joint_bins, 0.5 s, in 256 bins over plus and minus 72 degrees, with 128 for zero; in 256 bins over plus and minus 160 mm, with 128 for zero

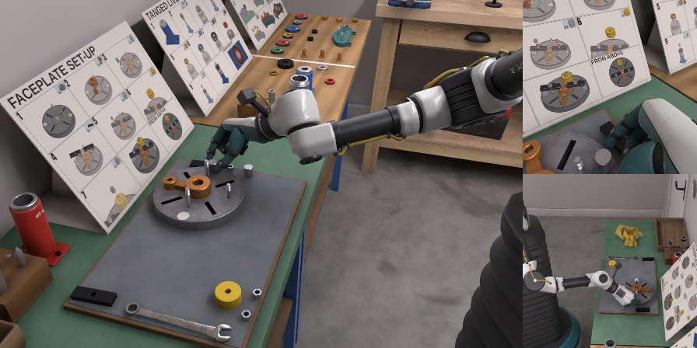R joints -9 47 87 4 -41 111, 458 -573 60, 61 15 -78, 24 -97 1, 16, tips 16 25 125, 15 68 126, 6 43 71, -10 41 63, -22 39 57. Torso joints 428. Base. Camera 520 268 633, -15 -80 -58, -98 19 0

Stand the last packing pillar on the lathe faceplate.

130 121 146 113 75 152 40 128 128 128 128 128 128 128 128 129 128 127 129 128 128 128 128 128 128 128
